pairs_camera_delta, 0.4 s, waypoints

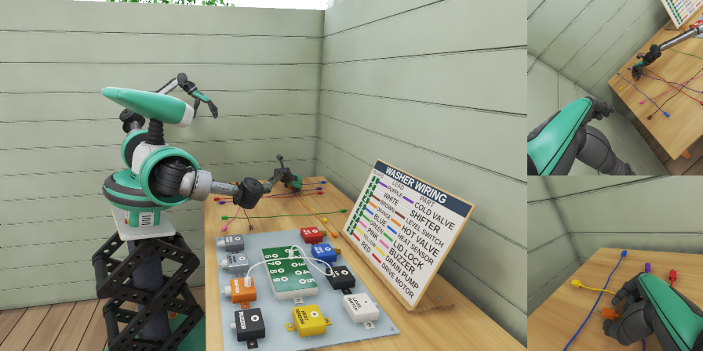R 145 55 1640, -20 46 86, 96 -9 28, 15, tips 15 26 124, 16 69 125, 6 43 74, -10 40 66, -21 39 59. L -318 -318 1631, 0 95 32, -100 0 -1, 96, tips 15 12 123, 21 -106 124, 4 -106 125, -13 -107 122, -28 -104 102. Base. Camera 594, 0 -95 -32

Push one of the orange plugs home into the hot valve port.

R: position x=+0 y=+10 z=+8 rotation rx=-0.1 ry=+0.1 rz=-0.1 grip=+1 thumb thumb_x=+0 thumb_y=+0 thumb_z=+0 index index_x=-1 index_y=+0 index_z=+1 middle middle_x=+0 middle_y=+0 middle_z=+0 ring ring_x=+0 ring_y=+0 ring_z=+0 little little_x=+1 little_y=+0 little_z=-1 | L: position x=-1 y=+0 z=-1 rotation rx=+0.2 ry=-0.3 rz=+0.1 | base forward=+0 left=+0 turn_left=+0.0
